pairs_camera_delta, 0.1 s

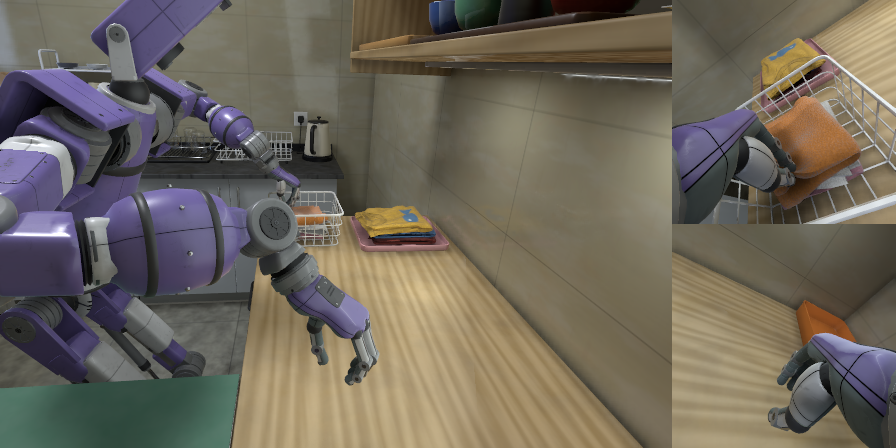R 4 196 559, -4 92 38, 96 15 -26, 31, tips 15 24 124, 21 70 125, 4 71 125, -12 70 122. L -158 -55 1268, -9 93 37, -95 3 -31, 0, tips 14 -39 125, 22 -51 126, 2 -50 125, -12 -47 122. Base. Camera 528, 4 -92 -38

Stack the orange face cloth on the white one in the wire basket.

R: grip=-1 thumb thumb_x=+0 thumb_y=+0 thumb_z=+0 index index_x=+0 index_y=+0 index_z=+0 middle middle_x=+0 middle_y=+0 middle_z=+0 ring ring_x=+0 ring_y=+0 ring_z=+0 | L: position x=+2 y=+1 z=+1 rotation rx=-0.3 ry=-0.3 rz=+0.8 thumb thumb_x=+2 thumb_y=+3 thumb_z=-3 index index_x=-1 index_y=-8 index_z=+0 middle middle_x=+1 middle_y=-11 middle_z=+0 ring ring_x=-1 ring_y=-16 ring_z=+0 | base forward=+0 left=+0 turn_left=+0.0
